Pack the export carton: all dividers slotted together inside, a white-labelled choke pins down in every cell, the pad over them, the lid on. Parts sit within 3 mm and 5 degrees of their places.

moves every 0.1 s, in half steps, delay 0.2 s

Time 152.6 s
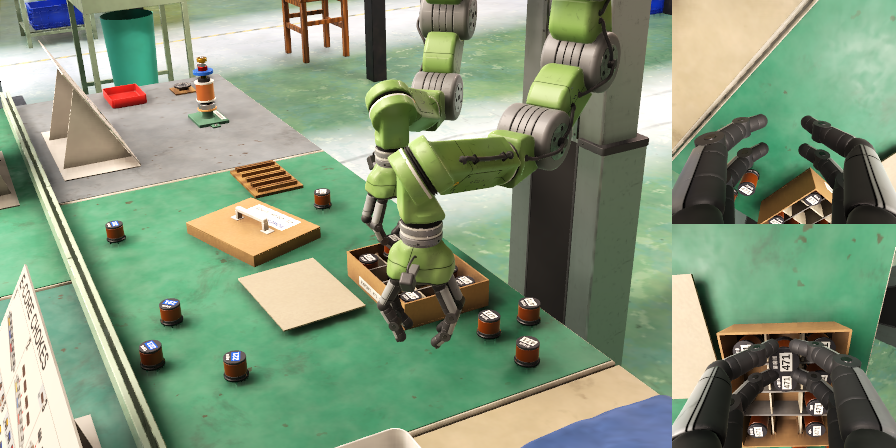C525 R516676606500600501590500544010t519487645i518514645m482515645r482486646e543630677 L523669518500600500405500532037t518526647i518473647m482474647r482526646e573617576

R501510502
hold
hold
Rt500505498i500492497m500492497r500509497
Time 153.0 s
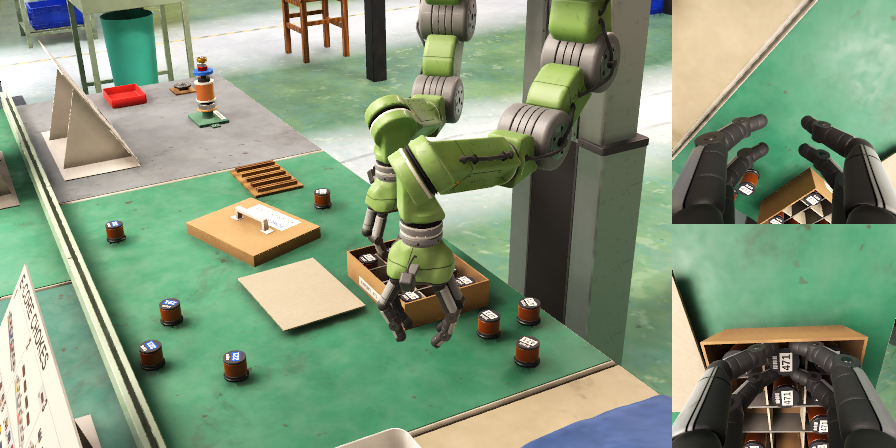C525 R516682607500600500590500543010t519487645i518514645m482515645r482486646e543631678 L523669518500600500405500532037t518526647i518473647m482474647r482526646e573617576

Rt500501500i500499500m500499500r500501500
Rt500499500i500501500m500501500r500499500
R501502502t500498500i500501500m500501500r500499500
Rt500498500i500502500m500502500r500498500
hold
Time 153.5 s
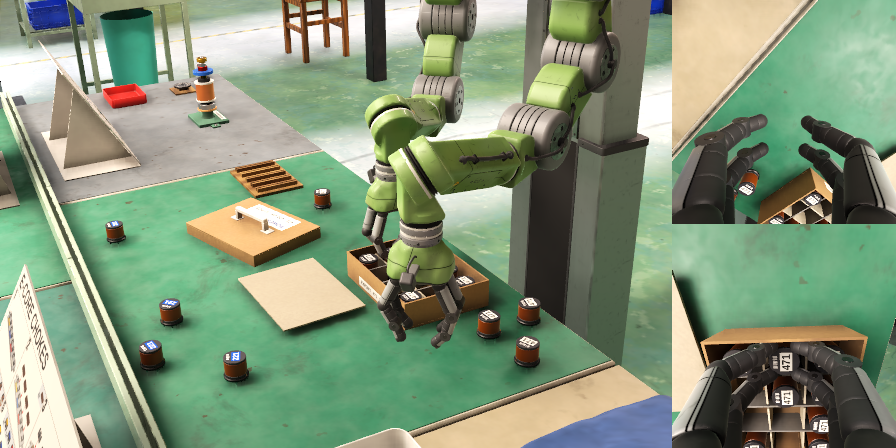C525 R516682607500600500590500543013t519486645i518515646m482516645r482484646e543631678 L523669518500600500405500532037t518526647i518473647m482474647r482526646e573617576

Rt500499500
hold
R500486502
R500466502
R502450500500516500500
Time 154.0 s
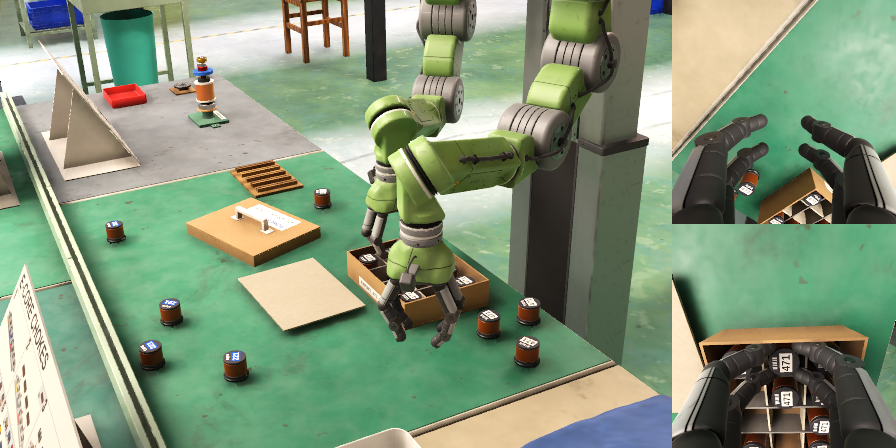C525 R516682607500600500590500543016t519484645i518517646m482518646r482483646e543631678 L523669518500600500405500532037t518526647i518473647m482474647r482526646e573617576

R506446500500544500500m500499500
R515456498500566500500t500498500i500501500m500500501r500498500
R524472496500578500500t500497501i500502501m500501501
R529484491502582499500i500503501m500502501
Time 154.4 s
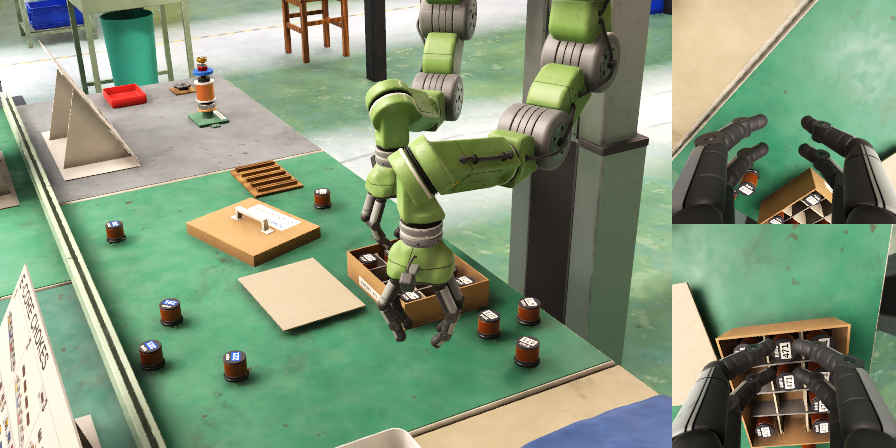C525 R517673606500600499595500531017t519484645i518517646m482518646r482483646e543630677 L523669518500600500405500532037t518526647i518473647m482474647r482526646e573617576

R532494490500582498500
R532498490500580500500t499499500r500499500
R533500492500580500500m500501500
R535498491500582500500
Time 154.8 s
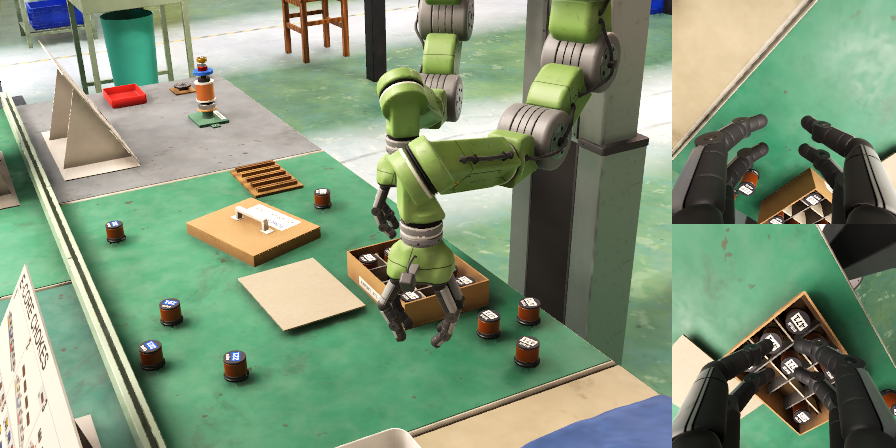C525 R522669605500600500597500474022t519481646i518519646m482519647r482481646e543630675 L523669518500600500405500532037t518526647i518473647m482474647r482526646e573617576

R535498491500582500500
R535498491500574500500
R533500492499562498500
R524500494498542500500
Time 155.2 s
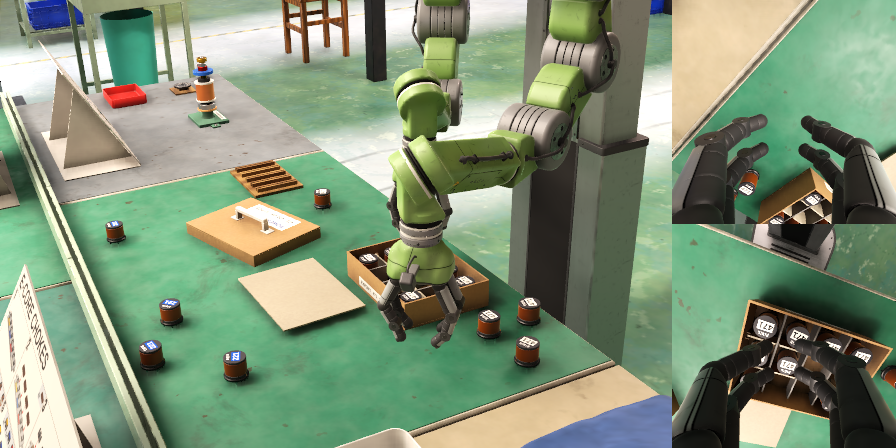C525 R529669602499600500567501426023t518481646i518520647m482520647r482480646e543632674 L523669518500600500405500532037t518526647i518473647m482474647r482526646e573617576

hold
R503498503500504500500
hold
hold
